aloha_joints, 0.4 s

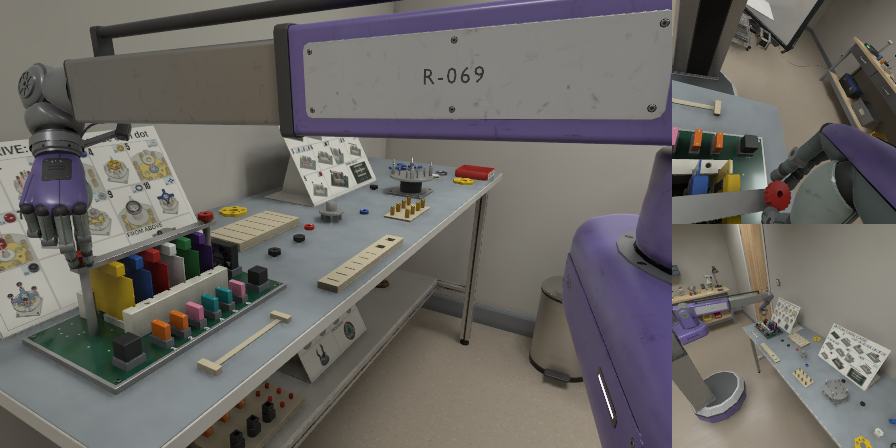R joints 13 86 312 20 -111 -140, 751 -110 142, 6 -7 -100, -64 76 -9, 24, tips 15 26 122, 24 65 123, 6 66 123, -9 32 79, -18 32 70. Torso joints 704. Base. Camera 229 359 394, 29 -90 -32, -95 -31 2
[0.219, 1.505, 0.312, 0.351, -1.945, -2.438, 0.26, 0.015, 0.026, 0.122, 0.024, 0.065, 0.123, 0.006, 0.066, 0.123, -0.009, 0.032, 0.079, -0.018, 0.032, 0.070, 0.704, 0.000, 0.000, 0.000]

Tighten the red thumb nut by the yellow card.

[0.265, 1.501, 0.281, 0.504, -1.742, -1.998, 0.06, 0.017, 0.044, 0.116, 0.022, 0.055, 0.121, 0.005, 0.059, 0.119, -0.009, 0.031, 0.075, -0.017, 0.031, 0.066, 0.704, 0.000, 0.000, 0.000]
